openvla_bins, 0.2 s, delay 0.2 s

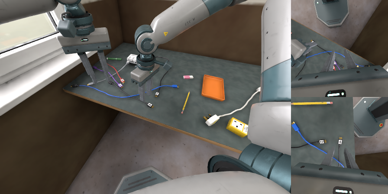R 2 -6 528, 0 67 74, -60 59 -53, 40. L -173 -72 420, 0 67 74, -96 21 -19, 38. Camera 1252, 0 -67 -74

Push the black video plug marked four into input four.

127 138 139 128 128 128 52 128 128 128 128 128 128 75
